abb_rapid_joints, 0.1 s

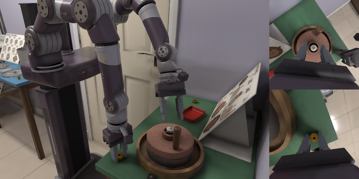R joints 4 46 36 92 -2 6 -160, 400 -216 16, 0 0 -100, -38 -92 0, 29. L joints -27 58 -3 86 33 18 127, 555 -104 164, 28 -33 -90, -77 -64 -1, 46. Torso joints 764. Base. Camera 717 -644 515, -46 79 -41, 87 49 -1
T_ROB_R: MoveAbsJ [4.4,45.9,36.0,91.9,-1.6,6.1,-160.4], vmax, fine, tool0;
T_ROB_R: g_MoveTo 29.0;
T_ROB_L: MoveAbsJ [-26.8,57.9,-2.8,85.6,32.9,18.1,126.8], vmax, fine, tool0;
T_ROB_L: g_MoveTo 46.1;
Set_torso [763.9];
Set_base [0.0,0.0,0.0];

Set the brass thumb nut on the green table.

T_ROB_R: MoveAbsJ [4.4,46.0,35.9,91.9,-1.3,6.1,-160.6], vmax, fine, tool0;
T_ROB_R: g_MoveTo 54.0;
T_ROB_L: MoveAbsJ [-27.0,59.9,-1.5,84.3,36.5,16.3,123.3], vmax, fine, tool0;
